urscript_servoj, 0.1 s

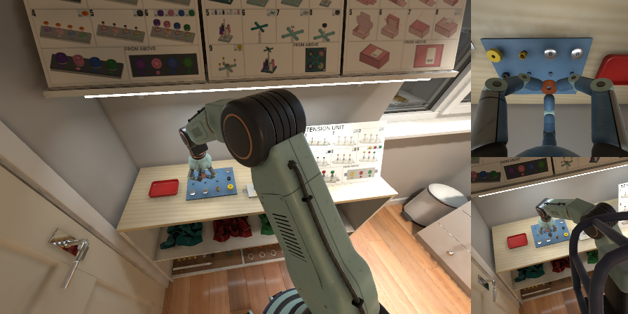R joints -11 31 89 -7 46 -27, 562 95 102, 14 -4 -99, 73 68 7, 22, tips 0 -20 132, 16 10 133, -16 9 132. Torso joints 288. Base. Head -25 42. Camera 48 175 666, 67 -31 -67, -42 -91 0
servoj([-0.1946, 0.5398, 1.5489, -0.1258, 0.8094, -0.4794])
rq_move(216)
set_thumb([0.000, -0.020, 0.132])
set_index([0.016, 0.010, 0.133])
set_middle([-0.016, 0.009, 0.132])
set_torso([0.288])
set_base([0.000, 0.000, 0.0000])
set_head([-0.4349, 0.7320])

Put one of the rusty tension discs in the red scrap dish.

servoj([-0.2756, 0.6088, 1.4281, -0.1700, 0.8401, -0.3766])
rq_move(242)
set_thumb([0.000, -0.017, 0.131])
set_index([0.011, 0.007, 0.130])
set_middle([-0.012, 0.007, 0.130])
